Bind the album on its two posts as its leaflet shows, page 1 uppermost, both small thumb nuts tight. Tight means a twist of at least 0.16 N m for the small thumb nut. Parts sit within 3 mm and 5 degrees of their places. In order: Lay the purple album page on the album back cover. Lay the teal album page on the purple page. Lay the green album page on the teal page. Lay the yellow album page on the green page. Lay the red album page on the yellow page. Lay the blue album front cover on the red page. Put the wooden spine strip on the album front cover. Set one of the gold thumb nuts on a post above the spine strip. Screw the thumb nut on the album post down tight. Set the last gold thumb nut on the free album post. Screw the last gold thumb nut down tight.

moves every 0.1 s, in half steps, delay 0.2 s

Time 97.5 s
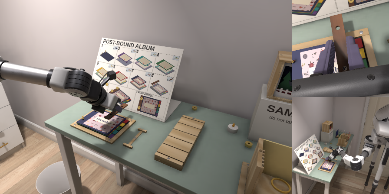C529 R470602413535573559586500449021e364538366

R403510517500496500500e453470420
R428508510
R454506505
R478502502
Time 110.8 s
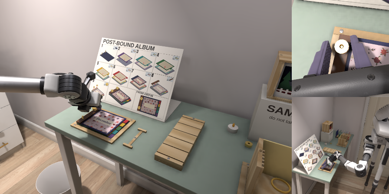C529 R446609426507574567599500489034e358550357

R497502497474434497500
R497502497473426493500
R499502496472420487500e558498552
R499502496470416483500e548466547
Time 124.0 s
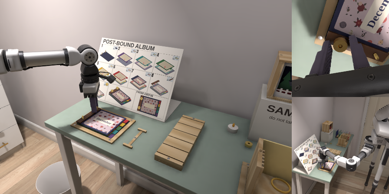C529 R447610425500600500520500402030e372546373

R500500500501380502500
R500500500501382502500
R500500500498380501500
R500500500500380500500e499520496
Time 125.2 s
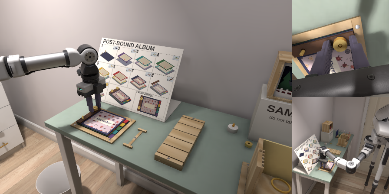C529 R447610425500600500545500589030e372553372

R500500500500428500500
R500500500500470500500
hold
hold
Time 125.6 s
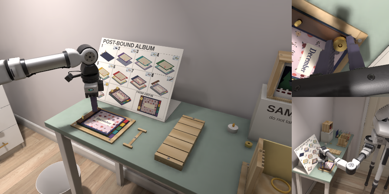C529 R447610425500600500480500598022e372556372

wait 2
R500500500500546500500
R500500500500592500500e501492502
R500500500500618500500
R500500500500618500500
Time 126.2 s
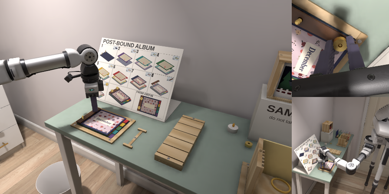C529 R447610425500600500483500599021e372556372

R500500500500620500500
R500500500501620498500
R500500500501620498500
R500500500501620498500
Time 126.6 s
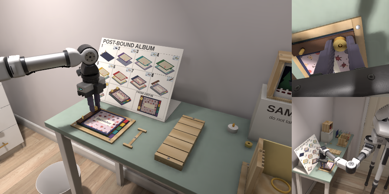C529 R447610424500600500560500580021e372553372

R500500500502620499500e501490502
R500500500502618499500
R500500500500618500500
R500500500499620498500
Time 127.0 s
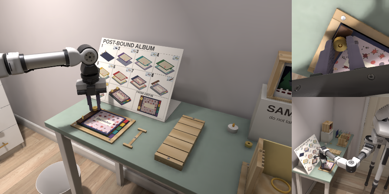C529 R447610424500600500600500510021e372550372

R500500500499620498500
R500500500499620498500
R500500500499620498500e498496499
R500500500499620498500
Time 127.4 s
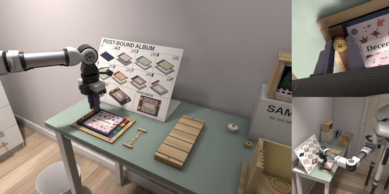C529 R447610425500600500575500434021e372547373

R502500499499620498500
R502500499499620498500
R500500500499620498500
R500500500502618499500
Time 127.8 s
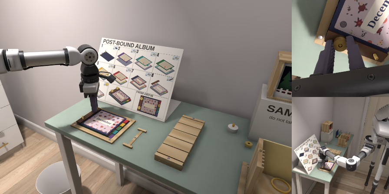C529 R447610425500600500502500400021e372545373

R500500500502618499500
R500500500502620499500e500498500
R500500500499620498500
R499500498499620498500
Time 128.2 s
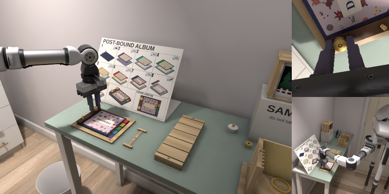C529 R447611425500600500436500423021e372543373

R500500500500620500500
R500500500502620499510
R500500500501618498509
R500500500501602498500
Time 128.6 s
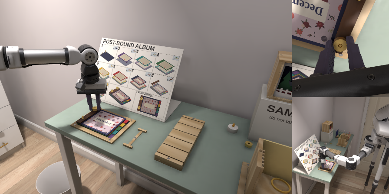C529 R447611425500600500400500506021e372542373

R500500500500526500500e500504500
R500500500500442500500
R500500500500392500500
R498500501500382500500
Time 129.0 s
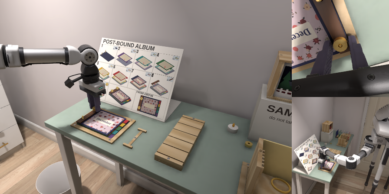C529 R447611425500600500421500561030e372541373

R500500500498380501500e502510501
R500500500498380501500
R500500500499380502500
R500500500501380502500e502508501
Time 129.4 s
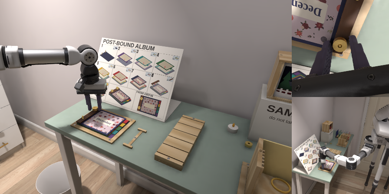C529 R447611425500600500401500488030e372543373

R500500500500380500500
R500502500500380500500
R500500500498382501500
R502500499498382501500e499510498
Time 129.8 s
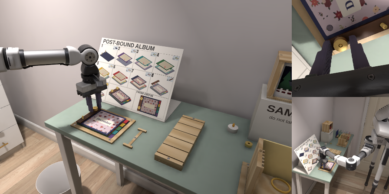C529 R447611425500600500442500419030e372544373

R500500500501380502500
R498500501501380502500
R500502500501380502500e497514497
R500500500500382500500
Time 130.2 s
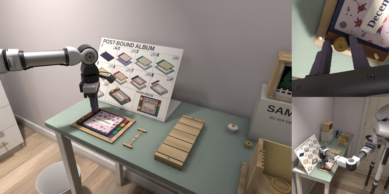C529 R447610425500600500520500402030e372546373

R500500500500382500500
R500498500498380501500
R500500500498380501500
R500500500499380502500e502516499
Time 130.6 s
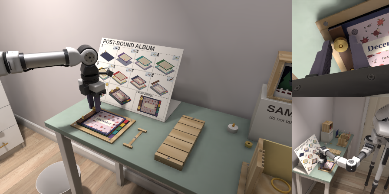C529 R447611425500600500585500447030e372548372

R500500500501380502500
R502500499501380502500
R500500500500382500500
R500500500500382500500
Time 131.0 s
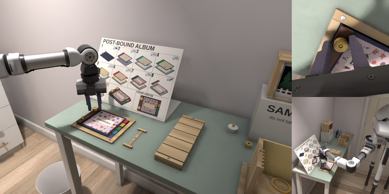C529 R447611425500600500596500527030e372551372

R500500500498380501500e501520498
R500500500499380502470
R500500500499382502500
R500500500501390502500
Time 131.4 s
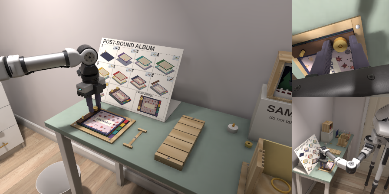C529 R447611424500600500554499584030e372553372

R500500500500428500500
R500500500500470500500
hold
hold
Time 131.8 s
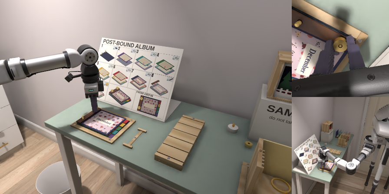C529 R447611424500600500477500597022e373556372

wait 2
R500500500500546500500
R500500500500592500500
R500500500499618498500e498490501
R500500500499618498500
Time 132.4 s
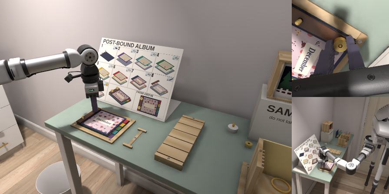C529 R447611424500600500483500599021e372556372

R500500500499620498500
R500500500502620499500
R500500500502620499500
R500500500501620498500
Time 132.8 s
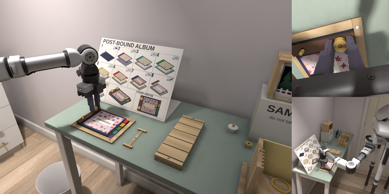C529 R447611425500600500560500580021e372553372

R500500500499620498500
R500500500499618498500
R500500500499618498500e498496499
R500500500501620498500
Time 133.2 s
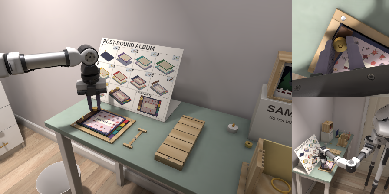C529 R447611425500600500600500509021e372549373

R500500500501620498500
R500500500499620498500
R500500500499620498500
R500500500499620498500
